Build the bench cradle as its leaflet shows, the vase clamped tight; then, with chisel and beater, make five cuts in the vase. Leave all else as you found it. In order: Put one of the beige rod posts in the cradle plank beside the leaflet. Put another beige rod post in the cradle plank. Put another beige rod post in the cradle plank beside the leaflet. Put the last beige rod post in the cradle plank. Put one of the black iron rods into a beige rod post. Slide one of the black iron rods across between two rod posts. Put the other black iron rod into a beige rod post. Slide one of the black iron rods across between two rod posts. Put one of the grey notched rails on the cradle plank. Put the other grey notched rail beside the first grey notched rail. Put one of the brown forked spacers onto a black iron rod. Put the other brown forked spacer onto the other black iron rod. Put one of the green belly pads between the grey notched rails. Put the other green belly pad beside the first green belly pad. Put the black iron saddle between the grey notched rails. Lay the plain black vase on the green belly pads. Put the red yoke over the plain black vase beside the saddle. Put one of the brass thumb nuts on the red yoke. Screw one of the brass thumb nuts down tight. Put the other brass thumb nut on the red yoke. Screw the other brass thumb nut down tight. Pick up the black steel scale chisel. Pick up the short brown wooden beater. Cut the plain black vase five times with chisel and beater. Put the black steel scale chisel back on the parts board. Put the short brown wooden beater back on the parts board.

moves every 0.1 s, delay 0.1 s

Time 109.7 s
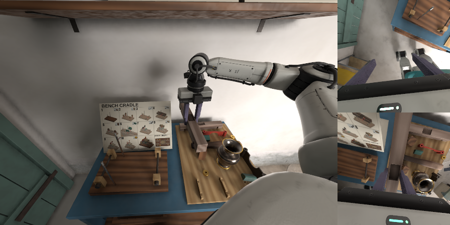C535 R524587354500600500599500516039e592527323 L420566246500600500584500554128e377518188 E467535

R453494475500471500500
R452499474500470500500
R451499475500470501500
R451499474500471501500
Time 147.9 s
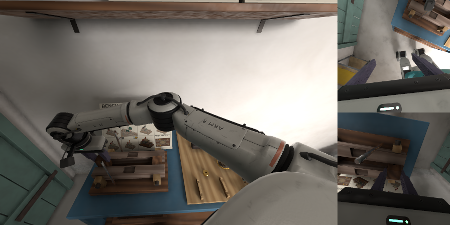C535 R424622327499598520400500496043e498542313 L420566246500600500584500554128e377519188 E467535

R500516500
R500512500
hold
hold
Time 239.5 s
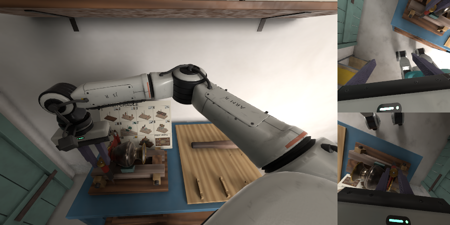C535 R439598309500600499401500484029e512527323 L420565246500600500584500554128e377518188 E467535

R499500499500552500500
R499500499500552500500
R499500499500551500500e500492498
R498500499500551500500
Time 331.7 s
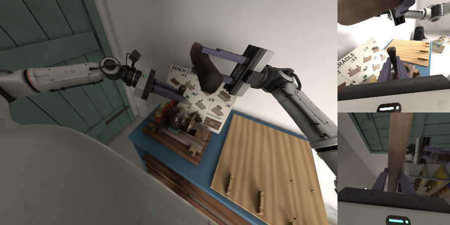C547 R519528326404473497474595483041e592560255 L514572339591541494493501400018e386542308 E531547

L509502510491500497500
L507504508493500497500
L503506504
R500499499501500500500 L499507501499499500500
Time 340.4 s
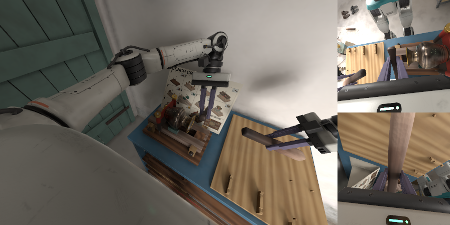C547 R608615309450585516471501404039e619544228 L538591327493588453417521552018e473538331 E531547

R537530494493519485500e501497499 L510517497511529499500
R529523495494515488500e500500502 L511517497511528499500e521502490
R520518496496510492500e500502504 L511517497511526499500e516506492
R510508499498505496500 L508512498508521499500e511500494
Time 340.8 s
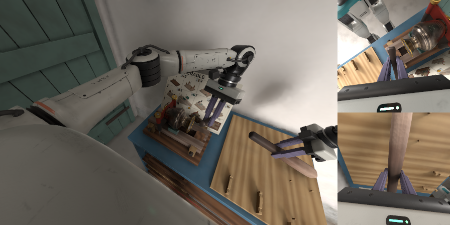C547 R623629306474595516445500416039e619544227 L542599326477594476448510585018e484536326 E531547

R503500500 L506506498505514499500e508496496
L503505499503507500500e504500497
hold
hold
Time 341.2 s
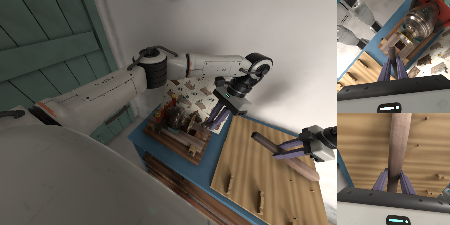C547 R626631306479596516442500419039e619543227 L545602325474596490470501595018e488536323 E531547

R500498499500500500500
hold
R500500500 L500499499
R500506500
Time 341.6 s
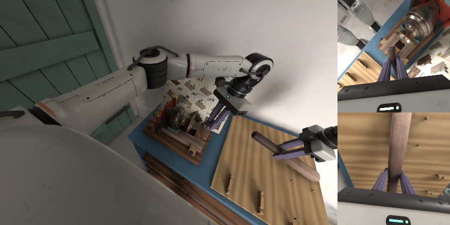C547 R626630306478596516442500419039e619543227 L545602325474596490470501595018e488536323 E531547

R500512500
R500515500
R499514500
R500512500
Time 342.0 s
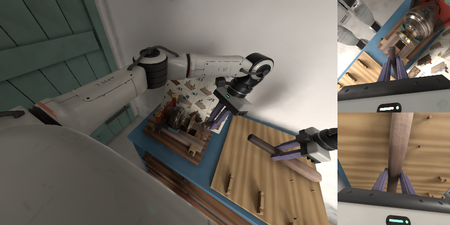C547 R626635306479596515442500419039e618545228 L545602325474596490470501595018e488536323 E531547

R500510500
R500509500
R500507500
R500503500
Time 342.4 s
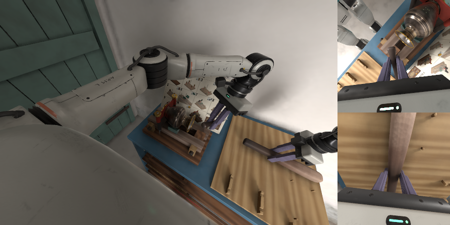C547 R626641306479596515442500419039e617548229 L545602325474596490469501595018e488536323 E531547

hold
hold
R500501500500500500517
hold
hold
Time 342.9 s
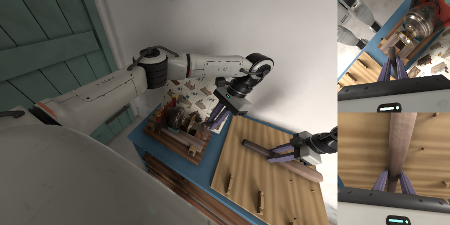C547 R626641306479597515442500419039e617549230 L545602325474596490469501595018e488536323 E531547

hold
hold
hold
R500494499
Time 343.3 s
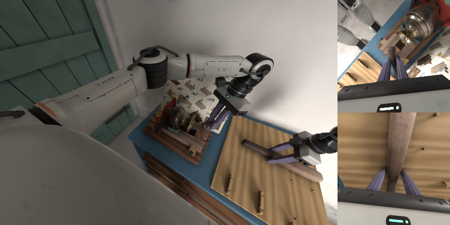C547 R626642306479596515442500419056e617549230 L545602325474596490469501595018e488536323 E531547

R500485499
R498475497
R494467492
R490464484
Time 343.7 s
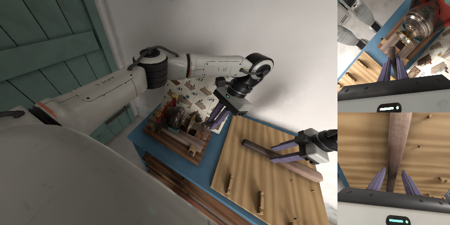C547 R625634305479597516442500419056e619545227 L545602325474596490469501595018e488536323 E531547

R486466477
R483467473
R482467472
R482468473
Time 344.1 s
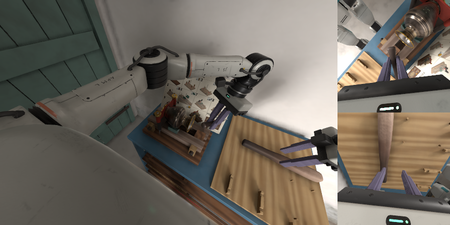C547 R619618295479597516441501419056e624536214 L545602325474596490469501595018e488536323 E531547

R483470474
R486475478
R490481484
R493489491e500494491
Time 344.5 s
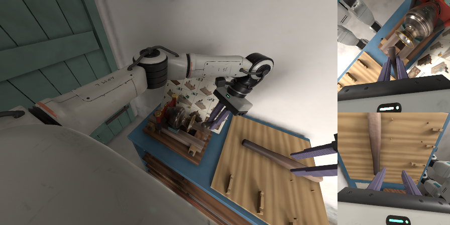C547 R612606284479597516441501419056e626531200 L545602325474596490469501595018e488536323 E531547

R497496496e500496497
Re500499500
hold
hold
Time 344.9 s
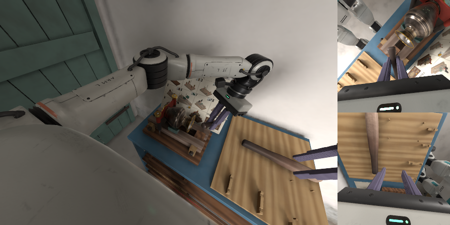C547 R611605283479596516441500419056e626530198 L545603325474596490469501595018e488536323 E531547

B500500497
B500500490
B500500480
B500500470
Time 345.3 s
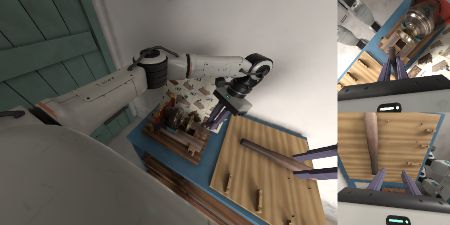C547 R611604283479596515442500419056e626530199 L545603325474596490469501595018e487536323 E531547

B500500460
R500500499 B500500451
L501499499 B500500444
R501500499 B500500437
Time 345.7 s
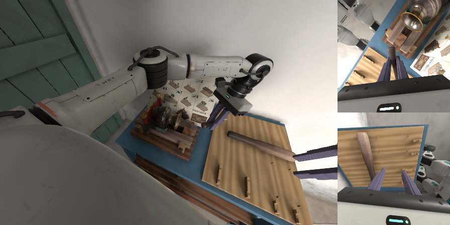C547 R611605282479596515442500419056e626530201 L545603325474596490469501595018e486536323 E531547

B500500431
B500500427
L500500500 B500500424
B500500423
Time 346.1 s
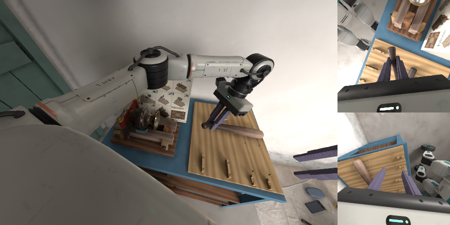C547 R611605282479596516442500419056e626530197 L545603324474596490470501595018e488536323 E531547

B500500423
B500500424
L500499500500501499500 B500500427
B500500431
